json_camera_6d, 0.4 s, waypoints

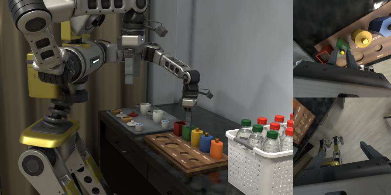R -39 -63 1025, -2 97 24, -15 23 -96, 110. L 187 115 1559, -2 97 24, -29 22 -93, 26. Base. Camera 576, 2 -97 -24
{"right": {"position": [-0.039, -0.063, 1.025], "rotation": [0.989, 0.054, -0.137, -0.146, 0.234, -0.961], "gripper": 0.110}, "left": {"position": [0.187, 0.115, 1.559], "rotation": [0.956, 0.091, -0.280, -0.294, 0.223, -0.930], "gripper": 0.026}, "base": [0.000, 0.000, 0.000]}

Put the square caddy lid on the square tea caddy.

{"right": {"position": [-0.039, -0.063, 1.025], "rotation": [0.989, 0.054, -0.137, -0.146, 0.234, -0.961], "gripper": 0.110}, "left": {"position": [0.184, 0.091, 1.561], "rotation": [0.953, 0.093, -0.288, -0.302, 0.223, -0.927], "gripper": 0.026}, "base": [0.000, 0.000, 0.000]}
